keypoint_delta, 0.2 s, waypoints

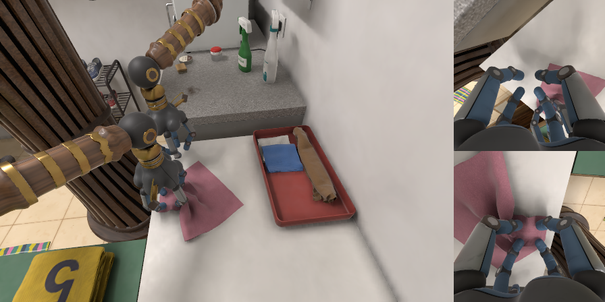R -210 581 344, 0 100 -1, -81 1 58, 46, tips 0 -33 178, 32 0 178, 0 32 178, -31 0 178. L -205 539 515, 10 99 -7, 96 -8 25, 39, tips 0 30 178, 28 0 178, 0 -29 178, -28 0 178. Base. Camera 1419, -4 74 68, 100 5 0

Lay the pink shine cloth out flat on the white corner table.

R499503500503500497496500503t500499501i500500500m500501500r498500501 L525500497479505500487498507t500500500i499500500m500501500r501500500 B500500500
